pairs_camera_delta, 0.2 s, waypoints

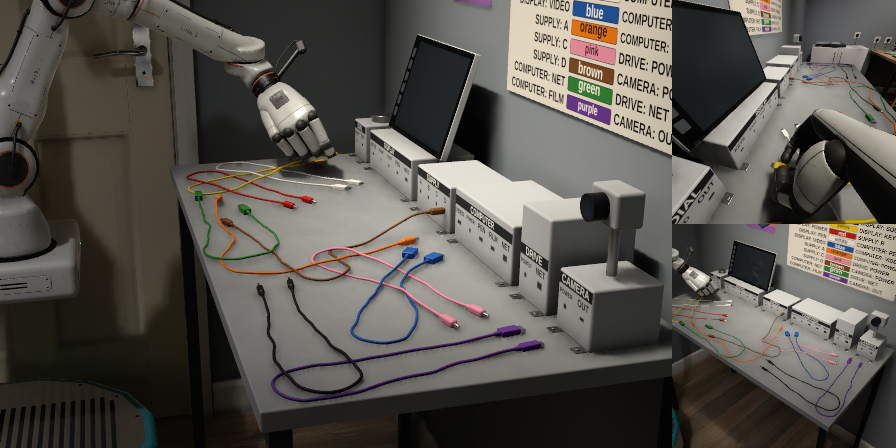R -11 -146 2045, 55 74 39, 22 32 -92, 0, tips 25 51 155, 26 79 157, 9 62 97, -14 59 86, -31 57 78. Base. Camera 1327, -1 -95 -31

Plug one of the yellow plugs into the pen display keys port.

position x=-2 y=+4 z=-25 rotation rx=-0.1 ry=+8.6 rz=+2.6 grip=+1 thumb thumb_x=+1 thumb_y=+13 thumb_z=-5 index index_x=+2 index_y=-12 index_z=-6 middle middle_x=+0 middle_y=+0 middle_z=+0 ring ring_x=+0 ring_y=+0 ring_z=-1 little little_x=+1 little_y=+0 little_z=-1 | base forward=+0 left=+0 turn_left=+0.0
